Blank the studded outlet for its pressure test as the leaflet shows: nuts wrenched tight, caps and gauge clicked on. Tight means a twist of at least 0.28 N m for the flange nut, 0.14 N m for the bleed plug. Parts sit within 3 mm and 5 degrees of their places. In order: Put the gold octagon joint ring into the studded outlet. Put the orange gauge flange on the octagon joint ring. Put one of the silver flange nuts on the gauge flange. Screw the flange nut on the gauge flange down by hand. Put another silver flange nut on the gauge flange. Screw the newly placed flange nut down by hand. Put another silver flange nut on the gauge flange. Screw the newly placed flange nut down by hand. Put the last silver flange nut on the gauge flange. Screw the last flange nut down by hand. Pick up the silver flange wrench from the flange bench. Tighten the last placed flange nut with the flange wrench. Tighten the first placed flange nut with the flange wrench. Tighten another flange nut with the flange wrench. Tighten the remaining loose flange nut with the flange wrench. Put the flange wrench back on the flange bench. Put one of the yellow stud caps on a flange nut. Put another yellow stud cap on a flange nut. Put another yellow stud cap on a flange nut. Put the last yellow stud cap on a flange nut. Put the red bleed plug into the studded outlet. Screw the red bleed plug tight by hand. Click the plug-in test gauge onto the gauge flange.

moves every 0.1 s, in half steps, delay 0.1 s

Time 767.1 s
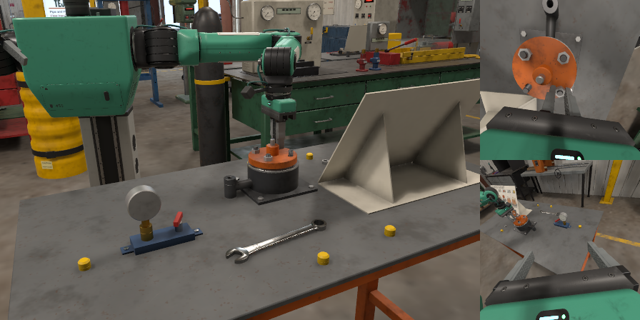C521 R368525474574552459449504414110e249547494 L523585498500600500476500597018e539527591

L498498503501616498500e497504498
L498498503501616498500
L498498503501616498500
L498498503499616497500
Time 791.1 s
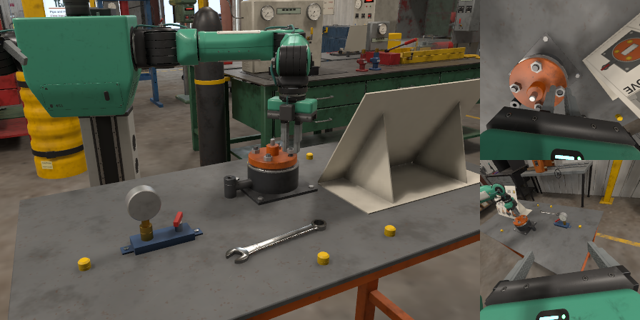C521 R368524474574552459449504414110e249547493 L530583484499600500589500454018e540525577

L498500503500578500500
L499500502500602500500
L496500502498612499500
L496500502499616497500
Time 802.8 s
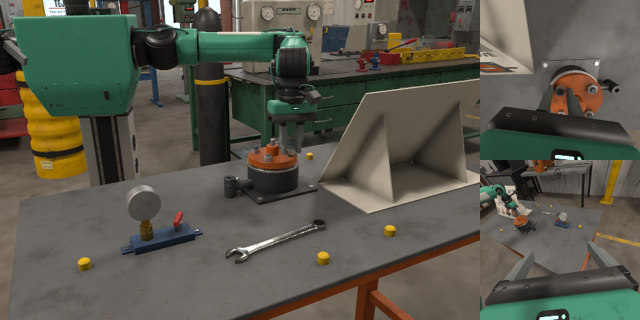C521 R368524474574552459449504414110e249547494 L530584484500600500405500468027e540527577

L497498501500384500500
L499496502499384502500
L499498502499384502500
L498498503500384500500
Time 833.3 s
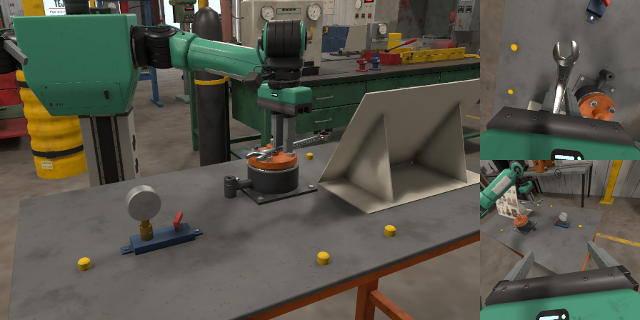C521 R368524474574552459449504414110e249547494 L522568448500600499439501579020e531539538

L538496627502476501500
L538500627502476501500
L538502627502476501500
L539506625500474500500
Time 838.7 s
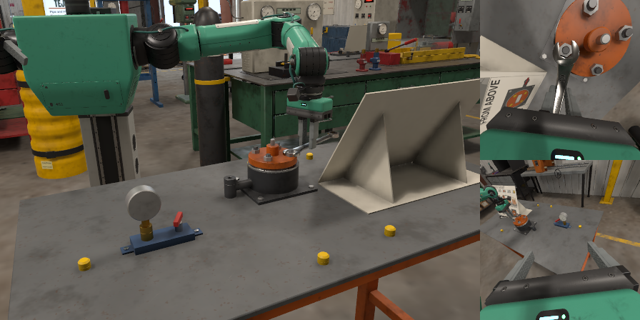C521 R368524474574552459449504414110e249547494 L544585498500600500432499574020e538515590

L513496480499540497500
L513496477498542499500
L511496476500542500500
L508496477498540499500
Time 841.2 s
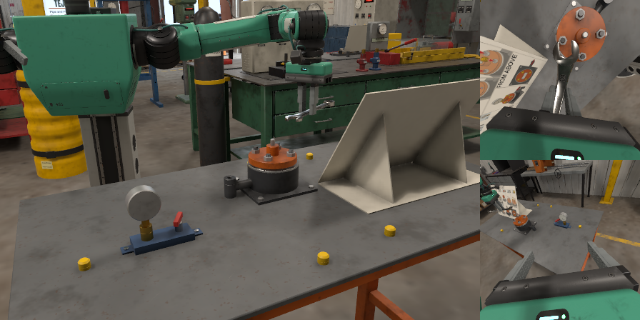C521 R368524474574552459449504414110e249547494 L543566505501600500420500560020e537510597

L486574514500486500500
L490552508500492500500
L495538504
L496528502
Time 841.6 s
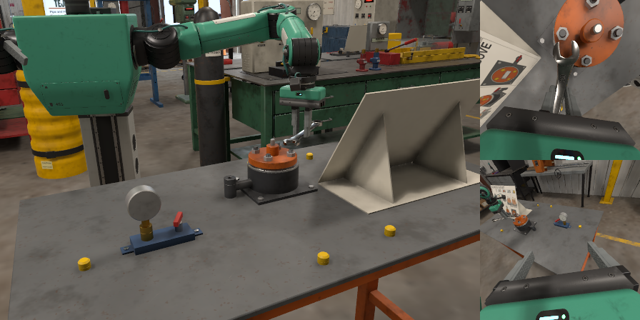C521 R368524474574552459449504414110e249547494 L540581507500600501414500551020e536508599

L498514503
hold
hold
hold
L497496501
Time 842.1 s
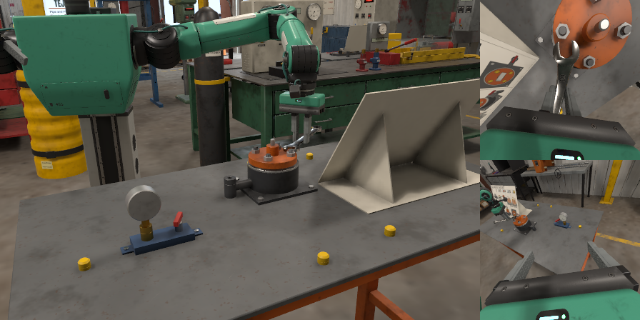C521 R368524474574552459449504414110e249547494 L540585508500600500414500551020e536508598

hold
L496496499
hold
hold
hold
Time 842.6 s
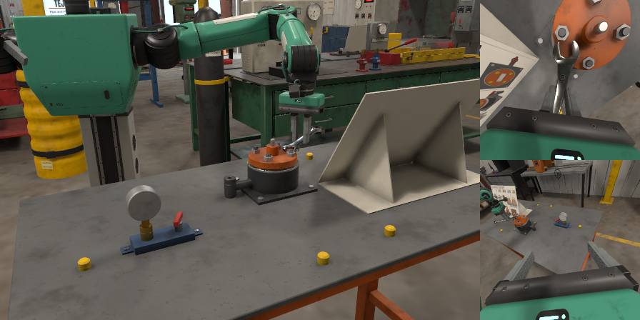C521 R368524474574552459449504414110e249547494 L540585507500600500414500551020e536509598

L499500502500498500500
L500504500
L499502497497498501500
hold
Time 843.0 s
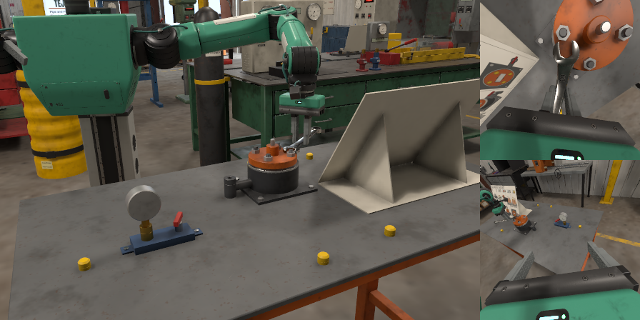C521 R368524474574552459449504414110e249547494 L540586507500600500414500551020e536509598

L498496499
L496496499
L493496500501496498500
L489496502501492498500
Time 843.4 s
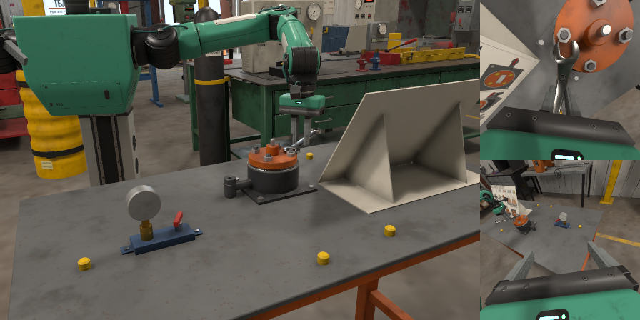C521 R368524474574552459449504414110e249547494 L540586506500600499413500550020e536509598

L485496504500488500500
L482496505500484500500e501506503
L479496505499480502500
L478496504499480502500
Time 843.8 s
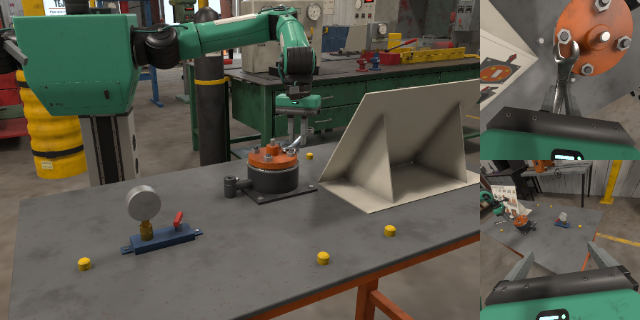C521 R368525474574552459449504414110e249547494 L538586507501600500409501542020e536509598

L481496504499482502500
L482496502500484500500
L484496502502488501500
L488496499500490500500
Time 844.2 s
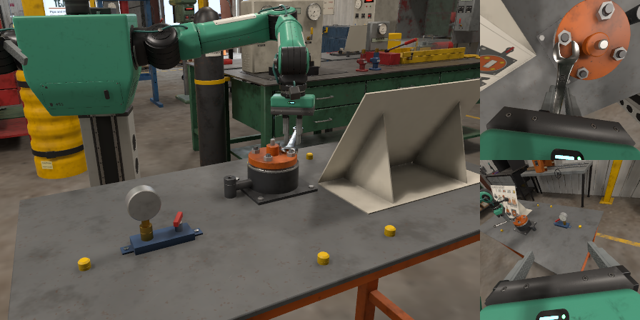C521 R368524474574552459449504414110e249547494 L534585507501600500403501526020e536509598

L492496497499496502500
L496496495
hold
hold
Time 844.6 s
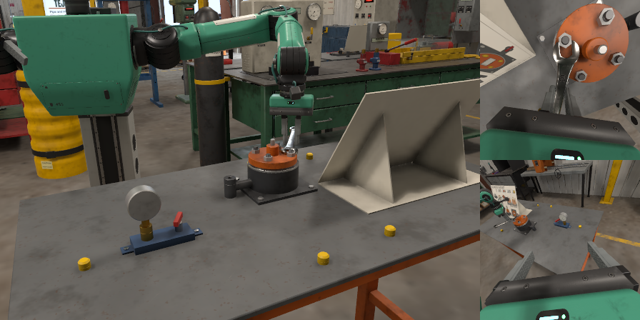C521 R368524474574552459449504414110e249547494 L533585506500600500403500522020e536509598

hold
L497496498
L498496492
L499496490
L499496490
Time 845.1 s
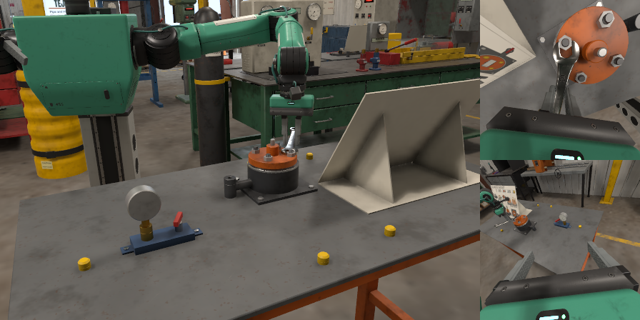C521 R368524474574552459449504414110e249547494 L533585505500600500403500523020e537510597

L498496492
L499496494500502500500
L507498497500512500500
L514498497500524500500
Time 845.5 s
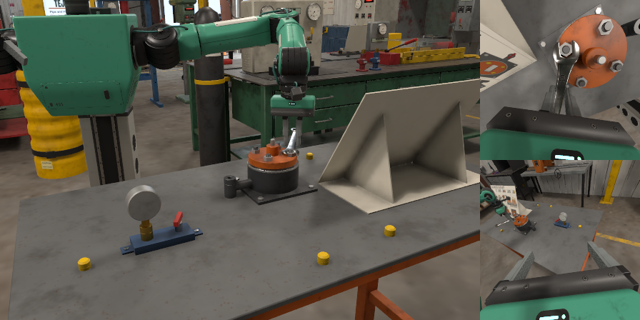C521 R368524474574552459449504414110e249547494 L534585503500600500403500523020e537512595

L519498496501534498500
L523498494501538498500
L523498491498540499500
L524498490498540499500
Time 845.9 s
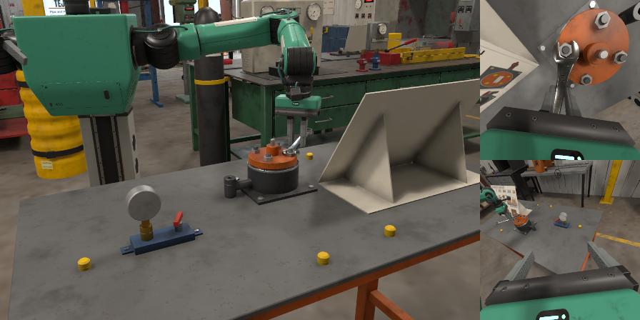C521 R368524474574552459449504414110e249547494 L537585502499600500409500542020e538513594

L522498488499540497500
L522498486499540497500
L521498483499542497500
L519498482499542497500
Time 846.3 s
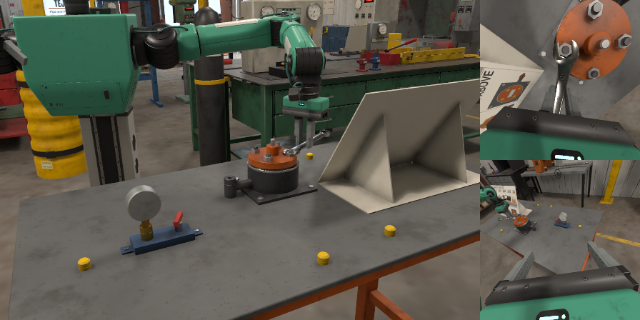C521 R368524474574552459449504414110e249547494 L542585499499600500423499564020e538514592

L518498481499542497500
L518498481499542497500
L517498478499542497500
L516498477499542497500
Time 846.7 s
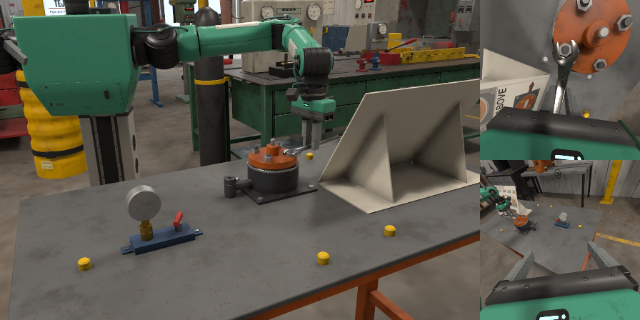C521 R368524474574552459449504414110e249547494 L545585496499600500443500582020e539517588

L511498481499534497500
L507498486499524497500
L504498491499516497500
hold
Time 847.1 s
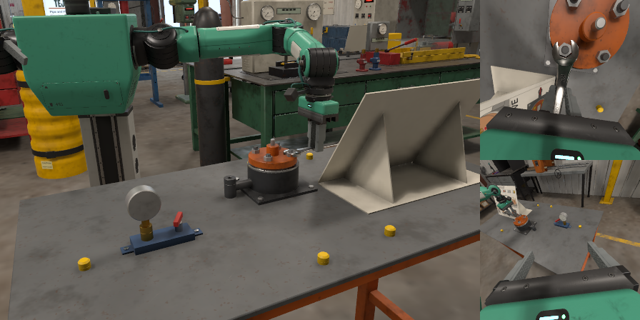C521 R368524474574552459449504414110e249547494 L548585493499600500461499592020e539520585

hold
hold
L503498492498512499500
L504498491498514499500
L505498489497516498500
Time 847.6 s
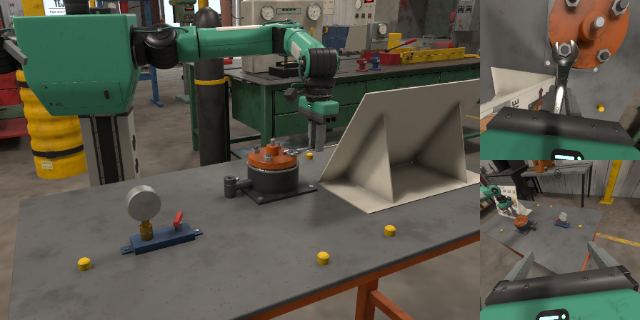C521 R368524474574552459449504414110e249547494 L548585493499600501462499592020e539520584

L504498486497518498500
L500498500500500500500
hold
hold
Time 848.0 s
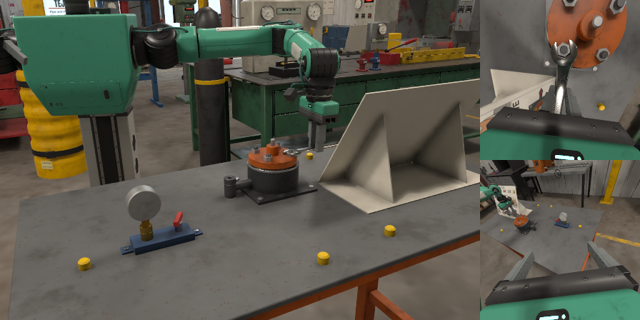C521 R368524474574552459449504414110e249547494 L548585493498600502463498593020e539521584

hold
hold
hold
L498498503498496499500
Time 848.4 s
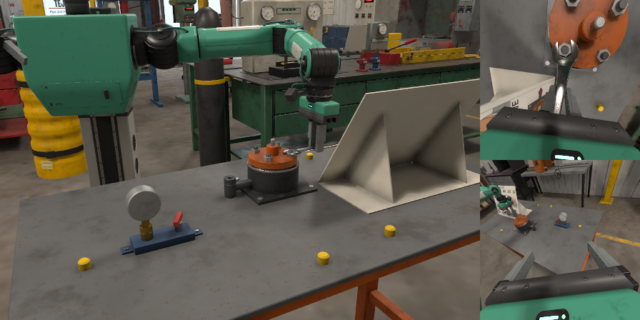C521 R368524474574552459449504414110e249547494 L548585493498600502462498592020e539521584

L497498508498490499500
L506498516
L516494523
L519486525
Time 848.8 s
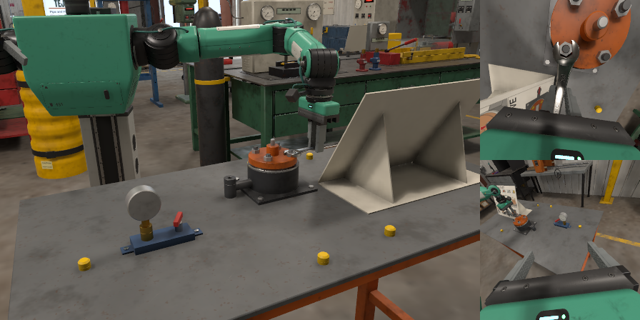C521 R368525473574553459449504414110e249547494 L548586494498600501458498591020e539519586

L514474522500498500500
L506450513500496500500
L495426504498492499500
L474408492498488499500
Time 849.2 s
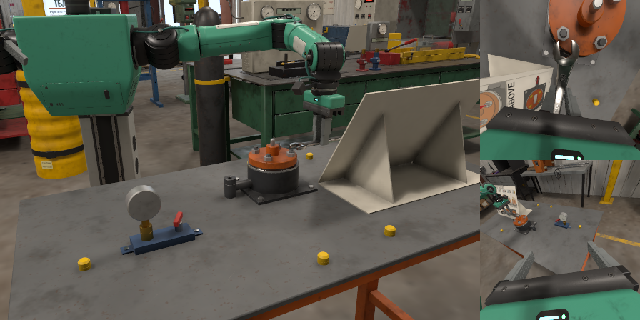C521 R368524474574552459449504414110e249547494 L552581498498600501456498590020e539516589

L457402485498482499500
L450426481498466499500
L450460481498450499500
L456482483500438500500
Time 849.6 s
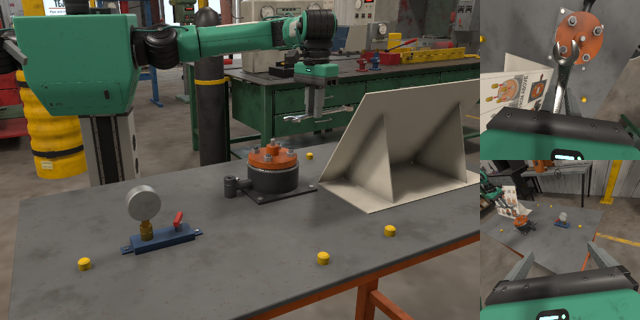C521 R368524474574552459449504414110e249547494 L544563495499600499442500582020e539517588

L463488487499430502500
L466490489499424502500
L466492489500422500500
L463492487500424500500
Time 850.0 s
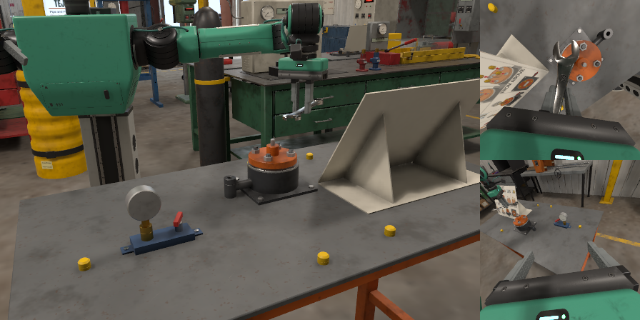C521 R368524474574553459449504414110e249547494 L537560491500600499410500543020e539519584

L461492486499424502500
L460494485499424502500
L458494487500424500500
L457496485500424500500
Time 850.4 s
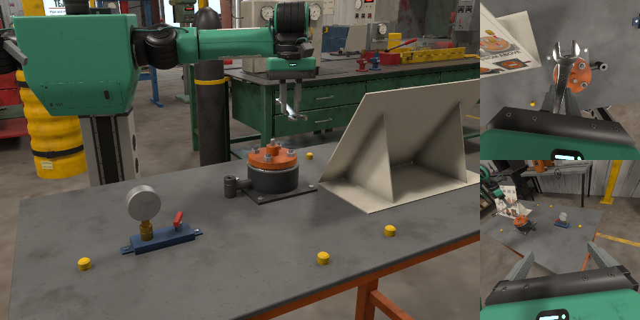C521 R368524474574552459449504414110e249547494 L529559488500600499401500487020e540523580

L453496483499424502500
L453496483501424503500
L453496483501424503500e500518464
L455498484500424500500
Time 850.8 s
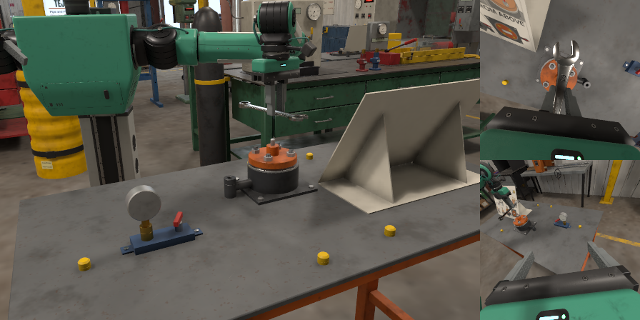C521 R368524474574552459449504414110e249547494 L520559484500600499423500436020e540528573

L457498485500424500500
L458502487499424502500
L463502487499422502500
L465502488501424503500
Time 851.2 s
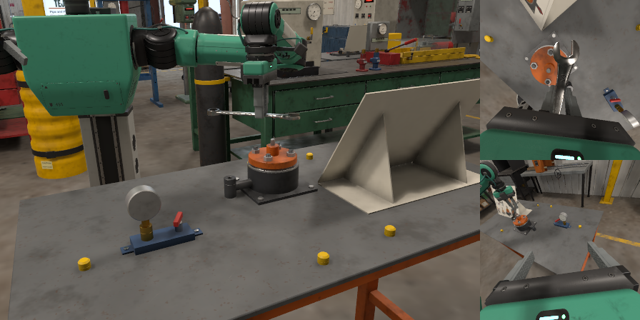C521 R368524474574552459449504414110e249547494 L511560481501600499469499405020e539531566

L466502489501424503500
L466502489499424502500
L466506489499426502500
L453516483500438500500
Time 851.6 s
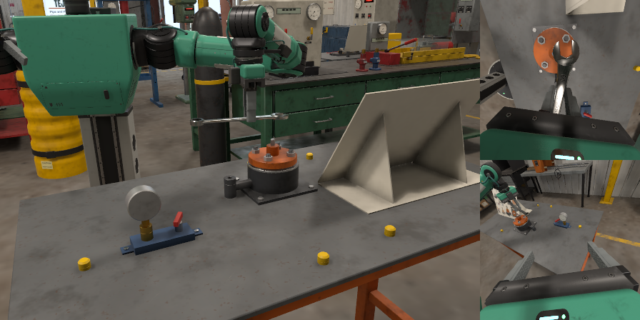C521 R368524474574552459449504414110e249547494 L504561478500600499526499403020e538534560

L442534478502454501500
L448562480500468500500
L464582485499478502500
L480574494499486502500
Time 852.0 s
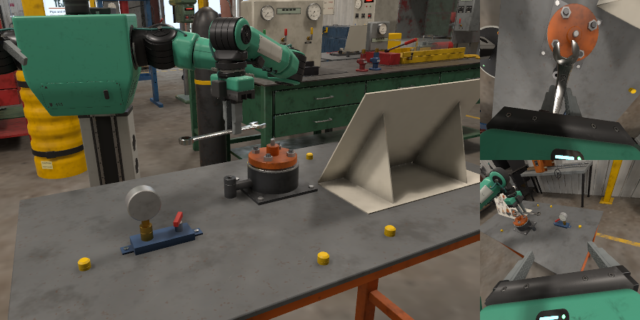C521 R368525473574552459449504414110e249547494 L494569473501600500559500419020e536540553

L491554499
L496538502498498499500
L497530501498498499500
L499516502
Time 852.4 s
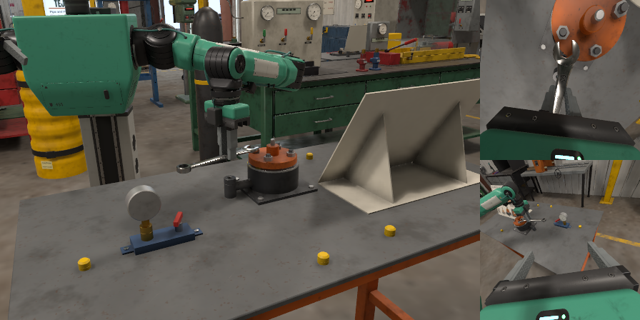C521 R368524474574552459449504414110e249547494 L491583472500600499564499423020e535543553

hold
hold
hold
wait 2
L499496504
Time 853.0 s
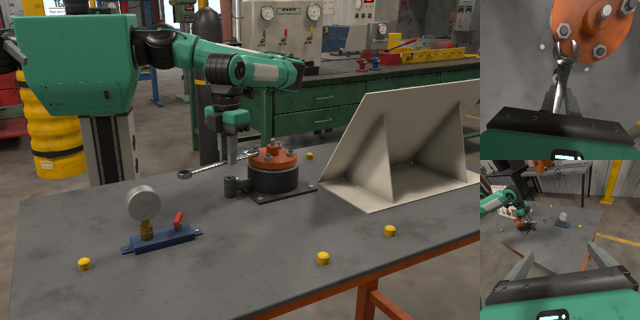C521 R368524474574552459449504414110e249547494 L491585472500600499565499424020e535544554

hold
hold
hold
L503498499502494501500
L506500499502490501500
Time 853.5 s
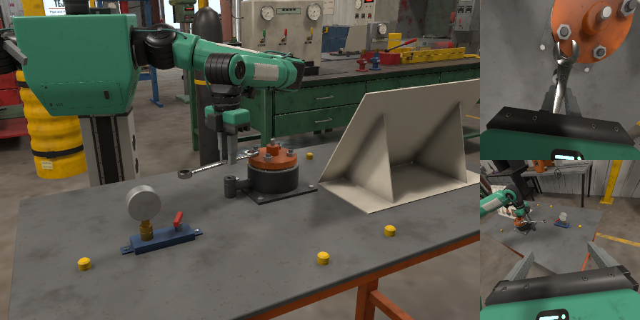C521 R368524474574552459449504414110e249547494 L491585473500600499565499424020e535544554

hold
L499498504
L500496507
L501496506500498500500
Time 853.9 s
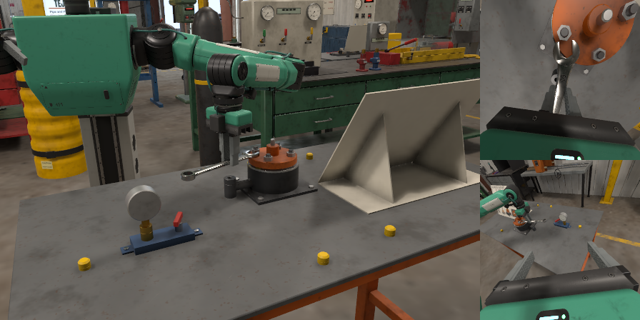C521 R368525473574552459449504414110e249547494 L492586472500600500568500427020e535544554

L503496502500496500500
L508496498500492500500
L512496496500486500500
L513496495500482500500
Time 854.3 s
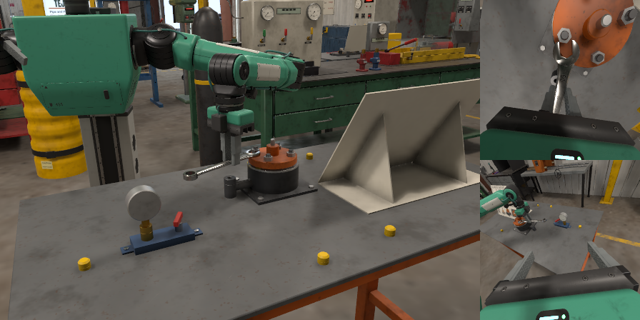C521 R368524474574552459449504414110e249547494 L494585472500600500570500429020e535543555

L513498495500482500500
L513496492498482499500
L502490482498488496500e483554479
L500490486497492498500e461610469
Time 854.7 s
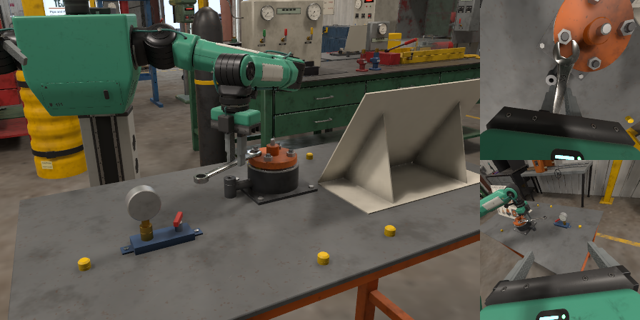C521 R368524474574552459449504414110e249547494 L496585471500600500580501440020e535544554

L512504503502486501500e451632484
L519506515502482501500e465586498
L513502513500488500500e484534502
L505498511501496498500
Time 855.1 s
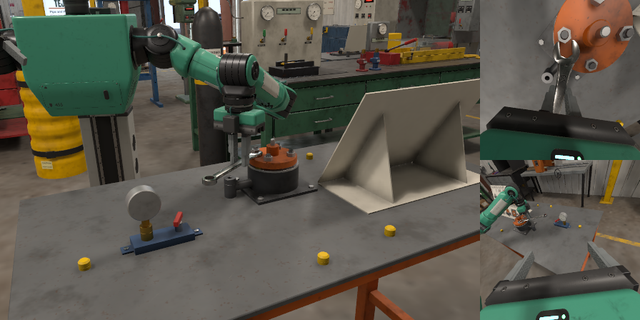C521 R368525473574553459449504414110e249547494 L499585469499600500586501448020e528564551

L503498514
hold
hold
hold
